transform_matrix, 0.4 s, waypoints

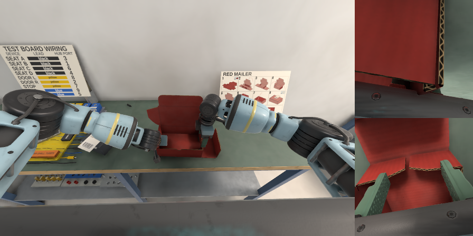R 468 -134 77, -1 2 -100, -100 3 1, 72. L 494 91 22, 54 -3 -84, 6 100 0, 10. Base. Head -1 45. Camera 97 -1 589, 71 -2 -70, -2 -100 0
right matrix: -0.027 -1.000 -0.012 0.468 -1.000 0.027 0.016 -0.134 -0.016 0.012 -1.000 0.077; gripper: 0.072
left matrix: -0.838 0.059 0.542 0.494 0.051 0.998 -0.030 0.091 -0.543 0.003 -0.840 0.022; gripper: 0.010
base: 0.000 0.000 0.000
head: -0.022 0.784

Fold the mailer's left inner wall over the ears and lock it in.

right matrix: -0.027 -1.000 -0.010 0.471 -1.000 0.027 0.016 -0.134 -0.016 0.011 -1.000 0.075
left matrix: -0.829 0.065 0.555 0.496 0.057 0.998 -0.031 0.090 -0.556 0.006 -0.831 0.022; gripper: 0.009
head: -0.024 0.784
